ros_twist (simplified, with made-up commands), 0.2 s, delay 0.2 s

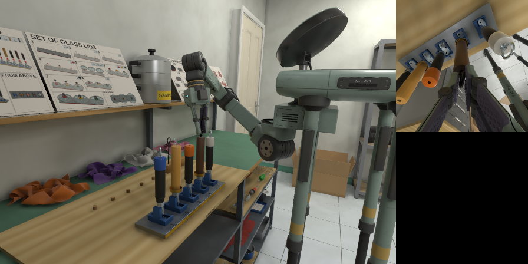R 454 227 268, -22 12 -97, -50 -87 1, 9. Base. Camera 51 986 427, 47 -86 -19, -87 -48 3

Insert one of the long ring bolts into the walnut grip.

twist: {linear: {x: -0.002, y: 0.004, z: 0.001}, angular: {x: -0.09, y: -0.42, z: 0.70}}
gripper: {position: 0.009}
cmd_vel: {linear: {x: 0.000, y: 0.000}, angular: {z: 0.00}}
